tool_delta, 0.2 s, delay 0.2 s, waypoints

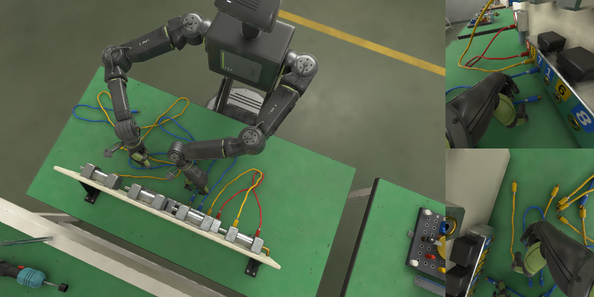R -311 1174 204, 54 58 -61, -57 78 24, 14, tips 17 27 107, 17 68 108, 6 44 74, -10 40 66, -21 39 60. L -117 1239 110, -18 87 -46, -94 0 35, 15, tips 17 -26 107, 17 -68 108, 7 -44 74, -10 -40 66, -21 -39 59. Base. Camera 2110, 0 97 24, 100 0 0

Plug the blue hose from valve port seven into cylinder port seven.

R500500500500500500501t500500500i501501500m500500500r500500500l501500499 L501502508500500500499t500500500i500499500m500500499r500500500l500500500 B500501500
